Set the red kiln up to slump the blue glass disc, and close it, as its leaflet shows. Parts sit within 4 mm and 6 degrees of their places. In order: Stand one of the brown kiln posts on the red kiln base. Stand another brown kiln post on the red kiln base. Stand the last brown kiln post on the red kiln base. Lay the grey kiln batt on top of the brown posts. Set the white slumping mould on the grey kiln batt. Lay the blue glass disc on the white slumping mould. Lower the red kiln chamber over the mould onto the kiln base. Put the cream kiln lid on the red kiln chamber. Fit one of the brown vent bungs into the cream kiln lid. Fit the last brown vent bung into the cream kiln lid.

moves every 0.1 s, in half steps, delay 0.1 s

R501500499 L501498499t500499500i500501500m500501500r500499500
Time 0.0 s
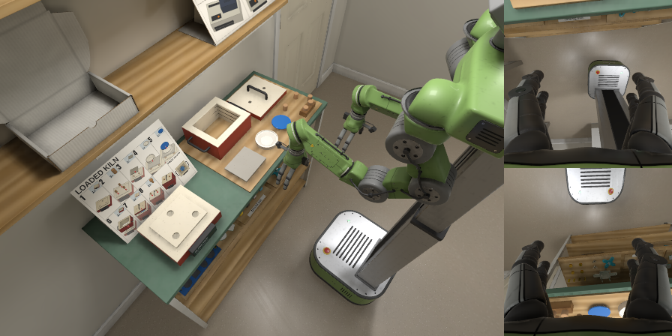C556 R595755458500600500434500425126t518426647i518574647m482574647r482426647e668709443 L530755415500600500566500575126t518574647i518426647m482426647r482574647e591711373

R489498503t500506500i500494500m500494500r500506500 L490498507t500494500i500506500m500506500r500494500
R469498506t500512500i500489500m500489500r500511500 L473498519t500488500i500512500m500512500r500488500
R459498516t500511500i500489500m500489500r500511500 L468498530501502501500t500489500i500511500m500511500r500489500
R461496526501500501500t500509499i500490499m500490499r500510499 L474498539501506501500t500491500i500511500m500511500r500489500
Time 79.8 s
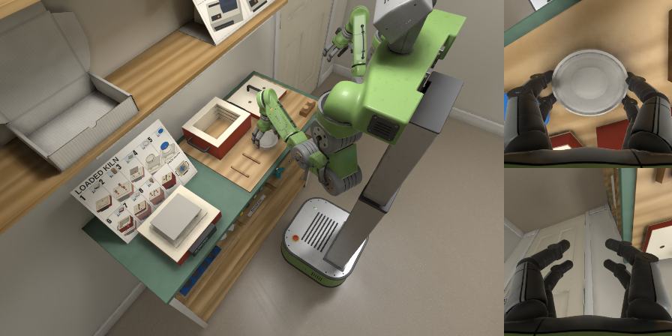C556 R591730578477593530420500441052t518466647i518534647m482534647r482466647e608714495 L505773478500600500413500451098t519560647i518445647m482446647r482560649e541716410

Re500498500 L474462475500494500500t499476501i500533498m500533498r500469501e493498496
L457468458500488500500t499479501i500529499m500529499r500473502e491502489
L444474443500484500500t500481501i500526499m500526499r500476502
L431476430500480500500t500483501i500524500m500524500r500479502
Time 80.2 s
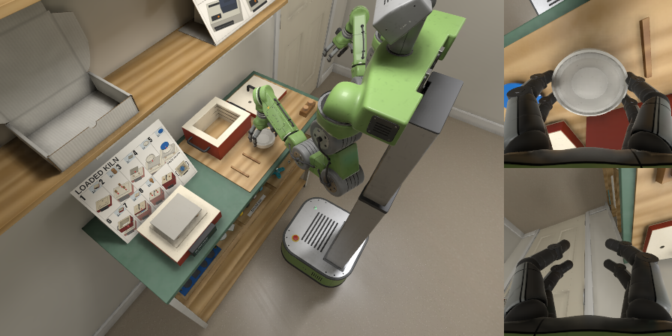C556 R591730578477593530420500441052t518466647i518534647m482534647r482466647e608714495 L496765470500600500417500445099t519560647i518445647m482446647r482561649e540716408

L427478424500476500500i500523500m500523500r500480502
L424478421499472501500t499484501i500522500m500522500
L425478419497468500500r500481502
L426478418499466501500
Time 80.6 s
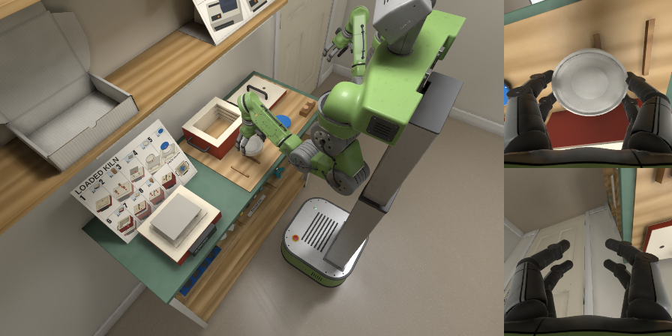C556 R591730578477593530420500441052t518466647i518534647m482534647r482466647e608714495 L482762457500600501427501432100t519560647i518445647m482446647r482561649e537713404

L426478418499466501500t500483501
L429478418499464501500
L429476418499464501500
L429474415499462501500
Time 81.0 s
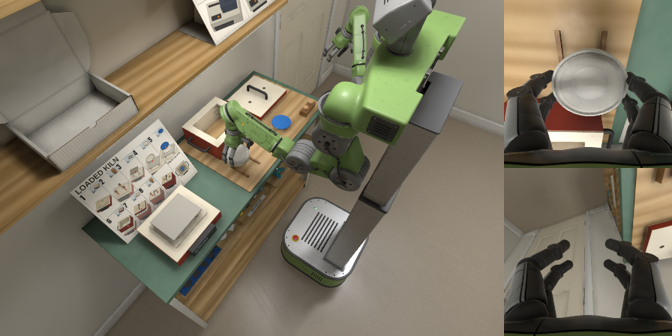C556 R591730578477593530420500441052t518466647i518534647m482534647r482466647e608714495 L467758440501600500447501415099t519560647i518445647m482446647r482561649e532710402

L429474415499462501500
L432474415499462501500
L435474415499462501500
L435474415499462501500
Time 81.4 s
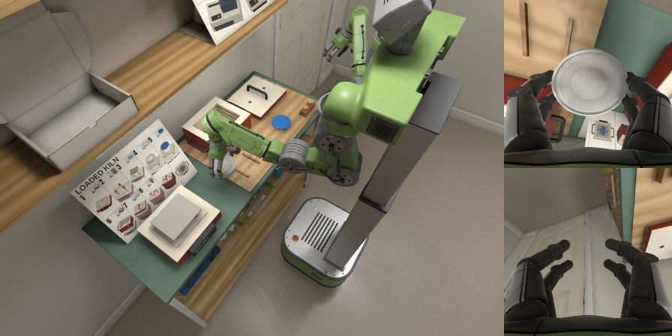C556 R591730578477593530420500441052t518466647i518534647m482534647r482466647e608714495 L453753422501600501471501404099t519560647i518445647m482446647r482561649e523706399

L433474413499462501500
L433476413499464501500
L435476412499466501500
L435478412500466503500
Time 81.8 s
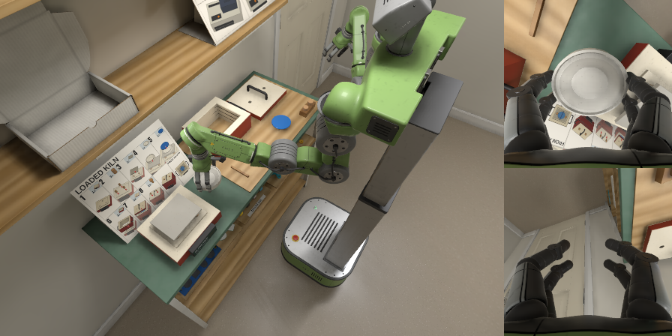C556 R591730578477593530420500441052t518466647i518534647m482534647r482466647e608714495 L439748404501600501498501400099t519560647i518445647m482446647r482561649e511701395

L436480413500468503500
L438482412499470501500
L439484413499474501500
L445488422497480503500
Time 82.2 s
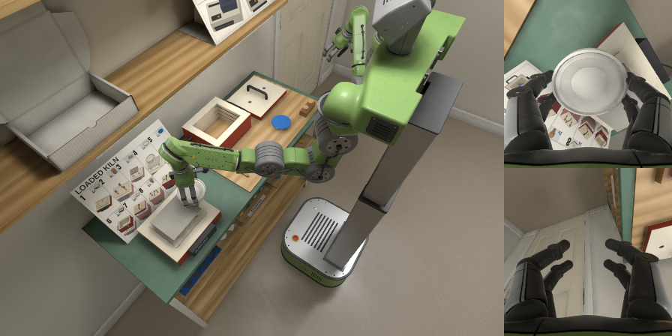C556 R591730578477593530420500441052t518466647i518534647m482534647r482466647e608714495 L425745386502600501521501402099t519560647i518445647m482446647r482561649e499695388

L455492431497484503500
L465496447499488504500
L477500461500492503500
L485500475
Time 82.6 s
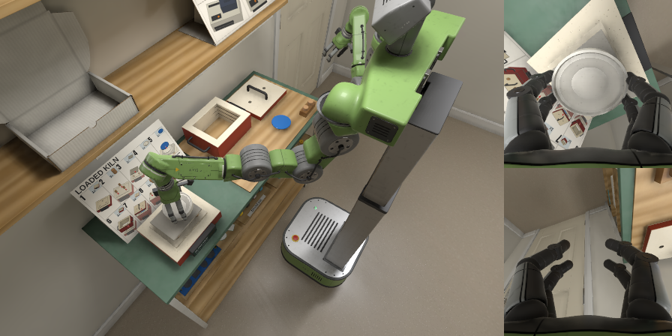C556 R590730578477593530420500441052t518466647i518534647m482534647r482466647e608714495 L416744372501600501531500405099t519560647i518445647m482446647r482561649e491692382

L493500485499498501500
hold
hold
L501496501
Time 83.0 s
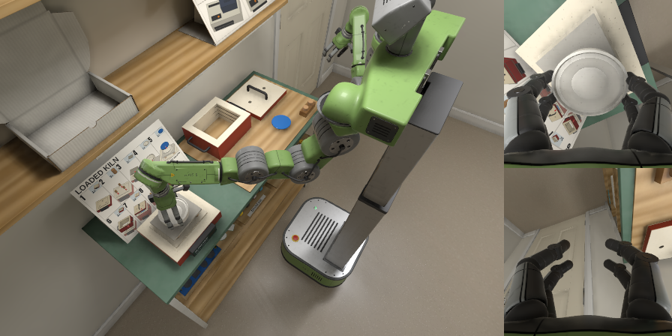C556 R590730578478593530420500441052t518466647i518534647m482534647r482466647e608714495 L414745369501600500533500405099t519560647i518445647m482446647r482561649e490692381

Le497528500
Le497528500
hold
hold
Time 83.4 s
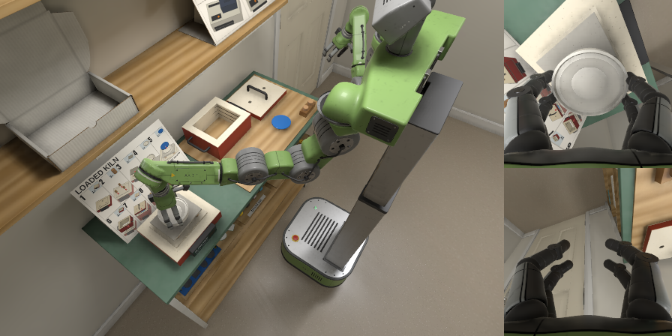C556 R590730578478593530420500441052t518466647i518534647m482534647r482466647e608714495 L414745369500600500532500405099t519560647i518445647m482446647r482561649e489695381

hold
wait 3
L504496501t499482501i501522500m501522500r501481502
L506496503
hold
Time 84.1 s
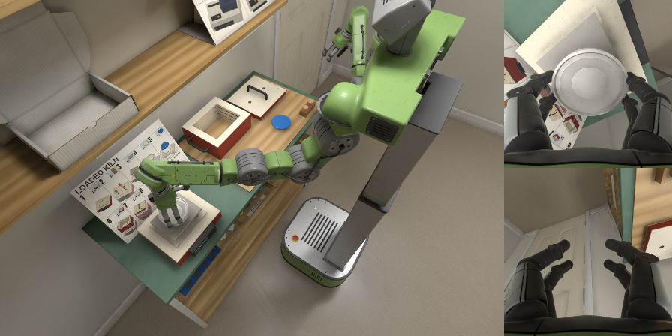C556 R590730578478593530420500441052t518466647i518534647m482534647r482466647e608714495 L414745369500600500532500405099t518560647i518445647m482446647r482561649e490695381

hold
hold
L504510501
L503524503
L504528504
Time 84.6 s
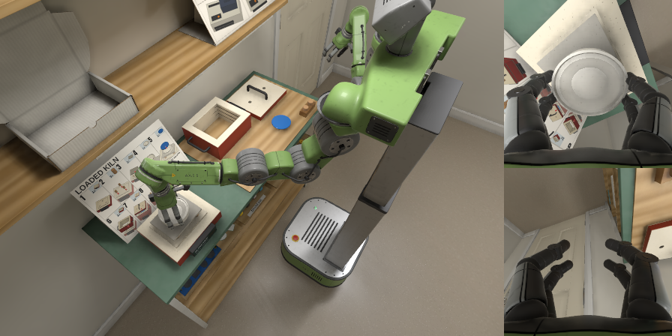C556 R590730578478593530420500441052t518466647i518534647m482534647r482466647e608714495 L415747369500600500532500405099t518560647i518445647m482446647r482561649e490696381

L503520503
L503510500
hold
hold
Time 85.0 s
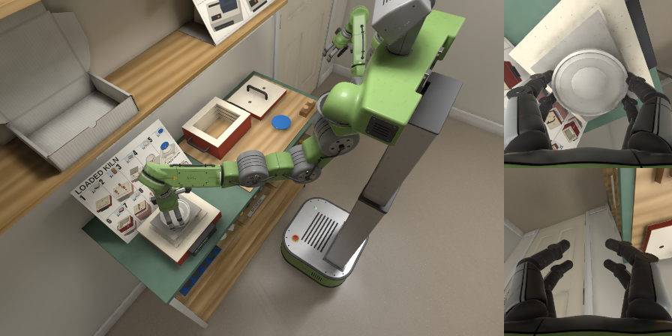C556 R590730578478593530420500441052t518466647i518534647m482534647r482466647e608714495 L414751370500600500532500405099t518560647i518445647m482446647r482561649e490698381

hold
L503498500t500487501i501517500m501517500r501486502
Lt500496501i500506501m500506501r500495501
Lt500501500i500499500m500499500r500501500
Lt500501500i500499500m500499500r500501500
Lt500501500i500498500m500498500r500502500
Lt500502500i500498500m500498500
Lt500506500i500493500m500493500r500506500
Lt500506500i500491500m500490500r500507500
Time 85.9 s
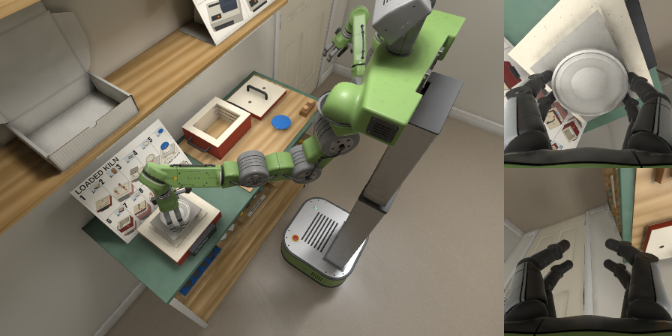C556 R590730578478593530420500441052t518466647i518534647m482534647r482466647e608714495 L415751370500600500532500405109t519565647i518440647m482441647r482566648e490698381

Lt500503500r500506499
hold
L503496500r500500499
L503480500i500499500r500498499
L504462504500500503500r500497499
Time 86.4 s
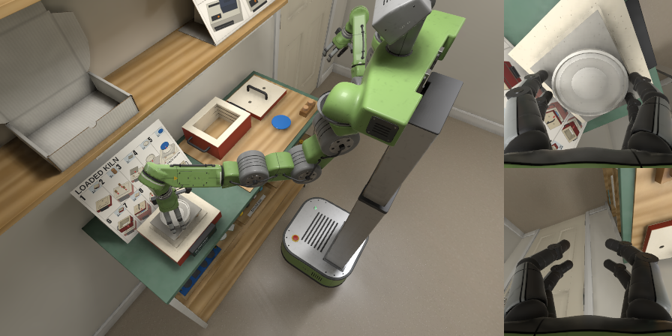C556 R590730578478593530420500441052t518466647i518534647m482534647r482466647e608714495 L415751370500600500532500405120t519568647i518433647m482433647r482571647e490697381

L512456514499502504500
L522464529499504507500
L533474552499508510500
L545482571499512513500
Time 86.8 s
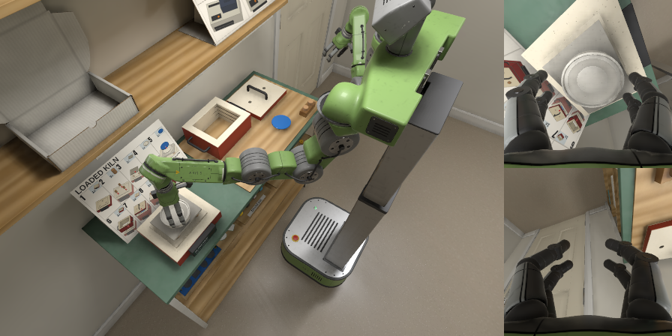C556 R590730578478593530420500441052t518466647i518534647m482534647r482466647e608714495 L417743374496600499531501405121t519568647i518432647m482433647r482568647e496697385

L552492587499518513500
L555500595499522510500
L555508598500524506500
L557512597501526504500
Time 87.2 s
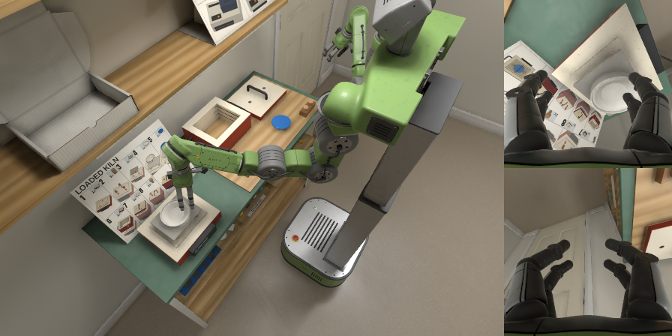C556 R591730578478593530420500441052t518466647i518534647m482534647r482466647e608714495 L427742392487599499517501402121t519568647i518432647m482433647r482568647e510704393

L557514597500530503500e551526527
L560514597500532503500
L561514595501532501500
L562514594501534501500
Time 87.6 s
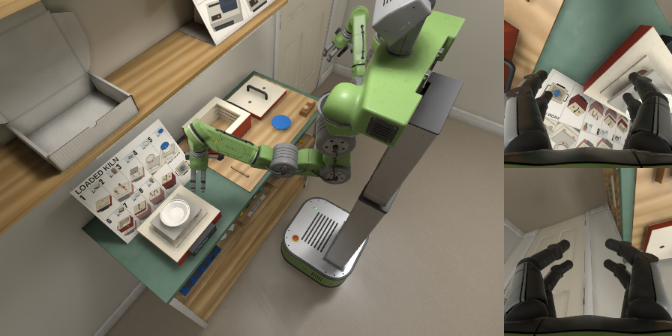C556 R591730578478593530420500441052t518466647i518534647m482534647r482466647e608714495 L438744412483599501497501400121t519568647i518432647m482433647r482568647e521709398

L564516592500536500500
L565516591500536500500
L567518589501538499500
L567518589501538499500
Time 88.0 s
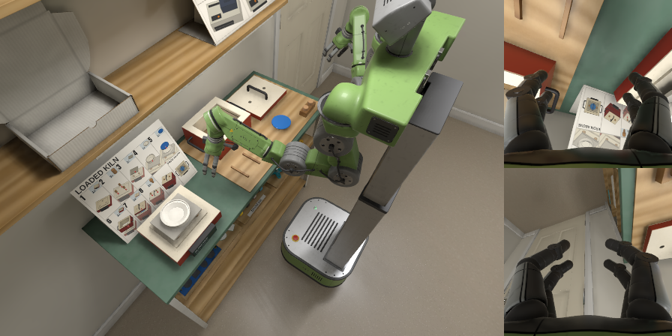C556 R591730578478593530420500441052t518466647i518534647m482534647r482466647e608714495 L451747432483598505472500404121t519568647i518432647m482433647r482568647e530712401

L568518588500538497500
L569518586499538496500
L571518585499538496500
L572518584500536497500
